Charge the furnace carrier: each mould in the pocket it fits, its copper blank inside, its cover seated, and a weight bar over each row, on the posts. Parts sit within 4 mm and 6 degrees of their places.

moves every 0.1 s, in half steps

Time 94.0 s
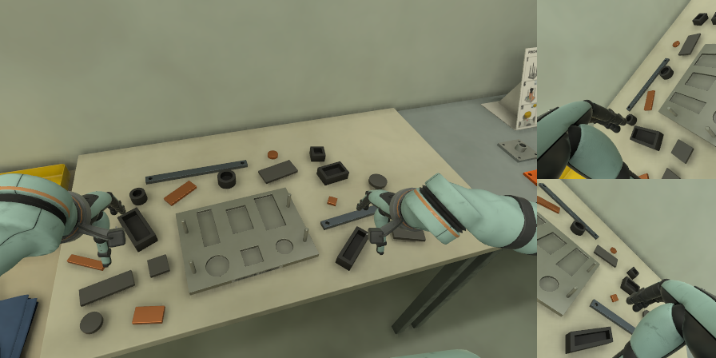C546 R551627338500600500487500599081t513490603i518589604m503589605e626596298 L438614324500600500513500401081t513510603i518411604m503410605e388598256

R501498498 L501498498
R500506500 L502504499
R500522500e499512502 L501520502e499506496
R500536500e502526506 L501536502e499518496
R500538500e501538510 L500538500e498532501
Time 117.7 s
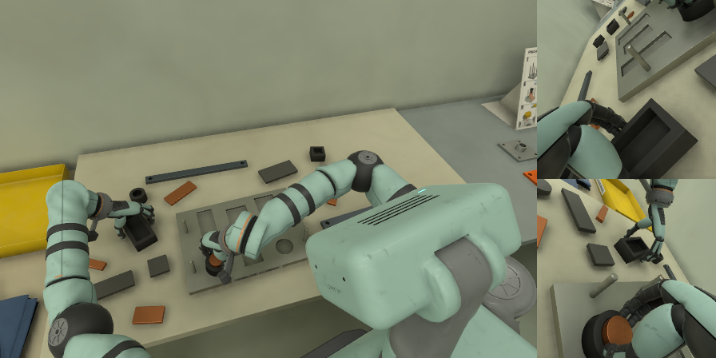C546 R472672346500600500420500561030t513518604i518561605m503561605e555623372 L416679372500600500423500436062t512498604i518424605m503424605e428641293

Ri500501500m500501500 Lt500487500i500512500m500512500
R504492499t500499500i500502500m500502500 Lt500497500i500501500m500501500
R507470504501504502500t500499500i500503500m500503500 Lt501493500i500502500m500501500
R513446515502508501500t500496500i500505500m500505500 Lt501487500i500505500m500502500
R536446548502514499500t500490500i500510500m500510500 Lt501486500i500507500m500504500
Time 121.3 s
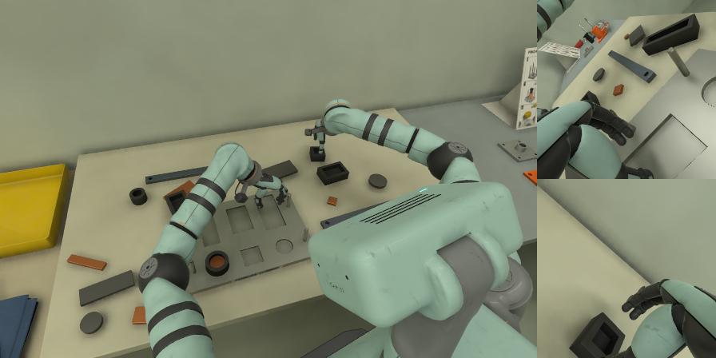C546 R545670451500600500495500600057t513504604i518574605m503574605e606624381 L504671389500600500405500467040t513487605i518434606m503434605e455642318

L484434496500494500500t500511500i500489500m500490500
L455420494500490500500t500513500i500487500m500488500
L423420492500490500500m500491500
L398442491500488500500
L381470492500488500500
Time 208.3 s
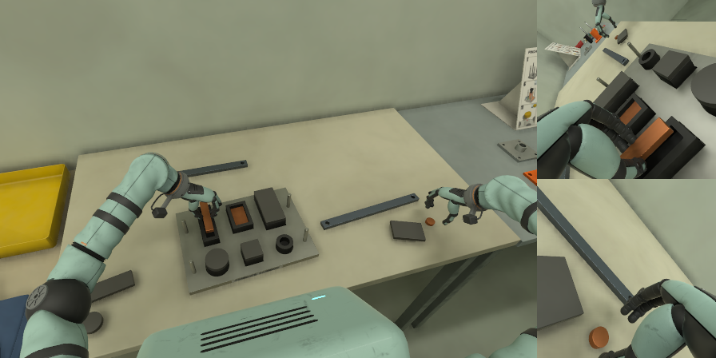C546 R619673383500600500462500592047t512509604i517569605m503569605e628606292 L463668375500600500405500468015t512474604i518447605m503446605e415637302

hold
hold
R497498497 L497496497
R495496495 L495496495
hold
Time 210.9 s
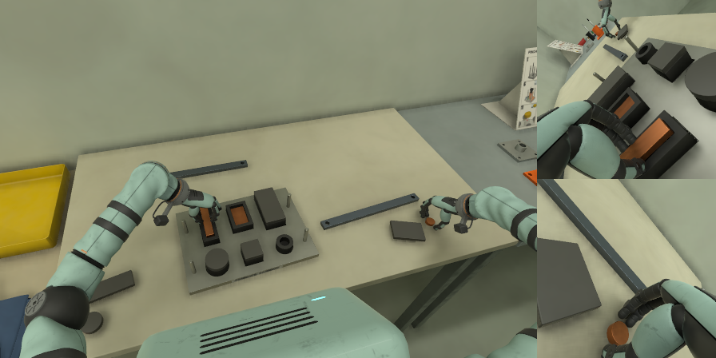C546 R618681383500600500462500592032t513517604i518562605m504562605e628611294 L463673374501600501406501465015t512474604i518447605m503446605e414641301

Rt500510500i499490500m500489500 Lt501500500i500501500m500501500
Rt500503500i499499500m500499500 Lt500501500i500499500m500499500
Rt500507499i499496499m500498499 L497492497t500502500i500499500m500498500
Rt501512497i500494498m500498498 L497464497t500502500i500498500m500498500
Rt501514496i500491498m500495499 L494436493499496498500t500505500i500495500m500496500
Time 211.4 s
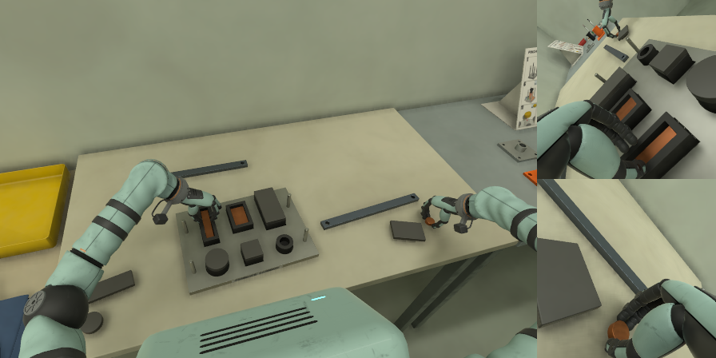C546 R618681383500600500462500592019t513525604i517556605m504556605e628611294 L463670374501600501406502465019t512476604i518445605m503444605e414639301

Rm500495499 L469440471500478500500t501510500i500490500m500490500
R499492496i500491498m500495499 L440458448500456500500t501515500i500485500m500485500
R496472495500500500500 L422478437500440500500m500488500
R493448496 L419492433498434499500
R473422491 L420498431498432499500
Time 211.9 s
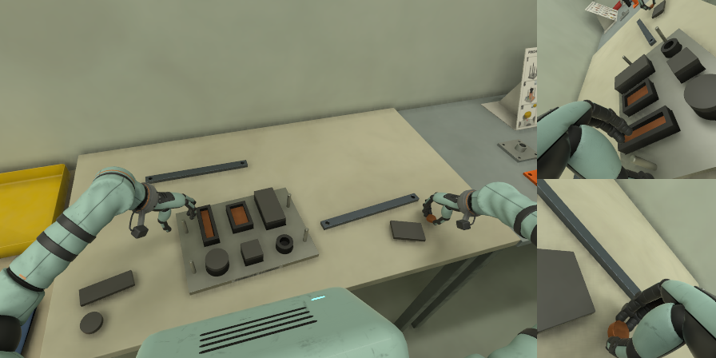C546 R617676383500600500462500592017t513525604i518555605m503555605e628608293 L447660362501600502429502429049t512491604i518430605m503429605e392634286

R448408485 L423498432498430501500t500502500
R417426479 L421498433498432501500
R393454474 L421498433498432499500
R382478471 L422502435498432499500
R378490472 L422508437498432501500
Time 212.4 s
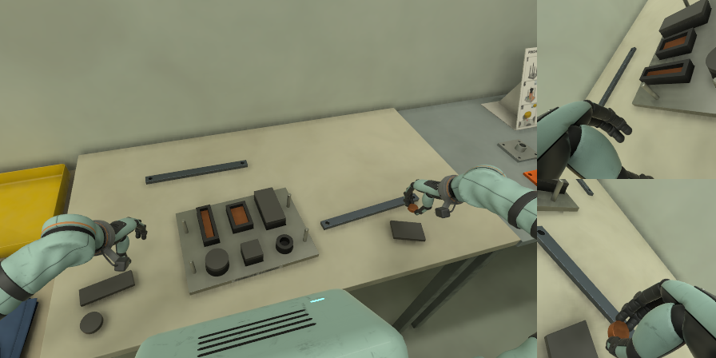C546 R594661378500600500462500592017t513525604i518555605m503555605e626599289 L426661344500600501488501401052t512493604i518429605m503429605e377625262

R376496472 L425520440498430501500
R377496470 L432534444498432501500
R378496472e499568554 L454544461498446501500
R378498472 L478544479498462501500
R376498472 L492526492498478501500
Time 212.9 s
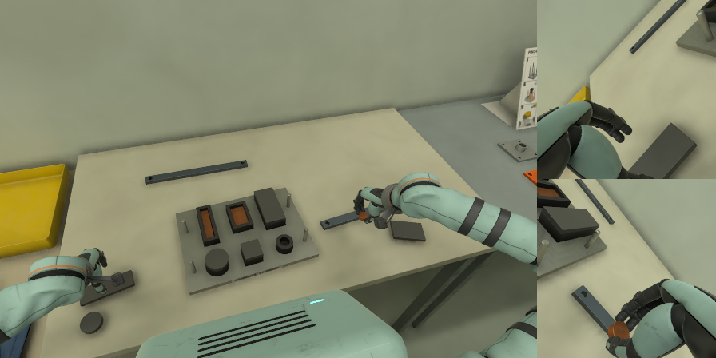C546 R559661370500600500461500592017t513526604i518555605m503555605e626614301 L411670332500600501541501409052t512493604i518429605m503429605e373623252

R378496472 L497508497
R377496470
R379498467
R379502469501500502500
R386508472
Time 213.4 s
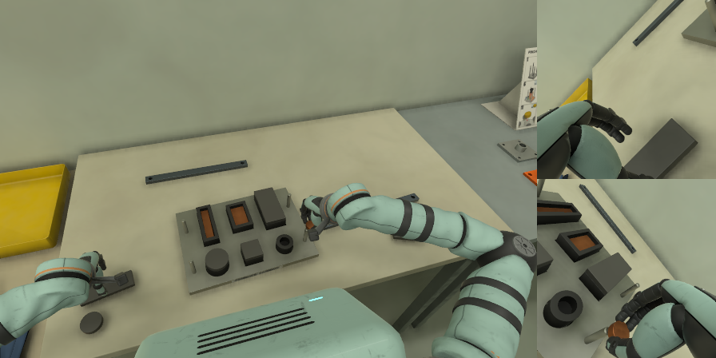C546 R525661363500600500461500592017t513526604i518555605m503555605e607629326 L411672332500600500544500410052t512493604i518429605m503429605e373623252

R419526479
R459538489
R488526493
hold
hold
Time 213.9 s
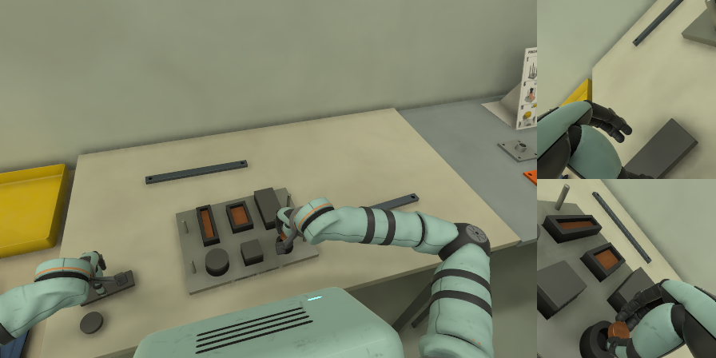C546 R513668360500600500461500592017t513526604i518555605m503555605e597634332 L411672332500600500544500410052t512493604i518429605m503429605e373623252

hold
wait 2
R502498499 L502498499
hold
hold
R501506498 L499508498
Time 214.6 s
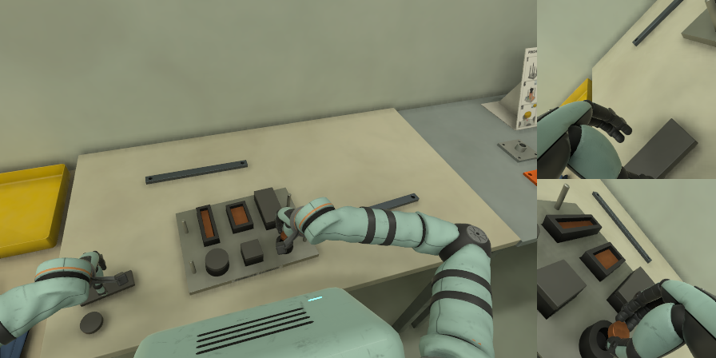C546 R514668360499600500461500592017t513526604i518555605m503555605e597634332 L411672332500600500544500410052t512493604i518429605m503429605e373623252

R503514495499500498500 L499522498
R501514496 L499528498
R499512498 L499530498
R501510498 L499526498
R501506498i498492498m501495498 L501520498
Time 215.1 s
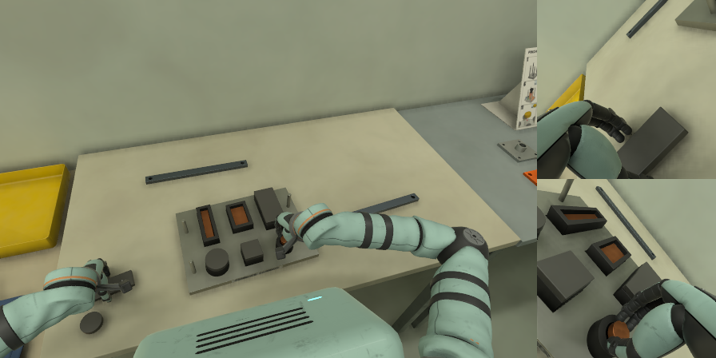C546 R514672360500600500461501592017t513526604i518555605m503555605e597637332 L410680332500600500544500410052t512493604i518429605m503429605e373627252

R501502498 L501510498
hold
hold
R502498499 L502496499498500501500
hold
